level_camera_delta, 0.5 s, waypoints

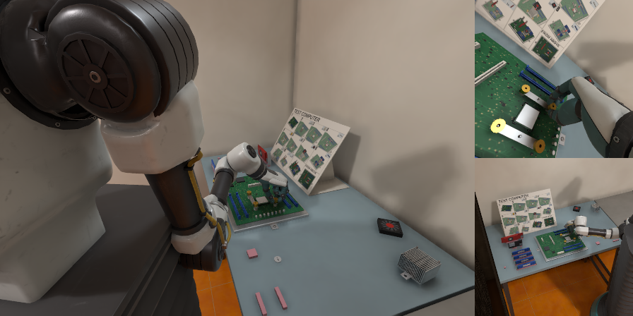R 108 456 654, 5 100 2, 96 -5 28, 7, tips 11 36 124, 24 56 125, 6 61 126, -10 42 56, -22 42 51. Base. Camera 510, -2 41 91, 100 6 0

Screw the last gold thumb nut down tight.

R500500499500500500507t500496500i500505500m500505500r499500501l500500500 B500500500
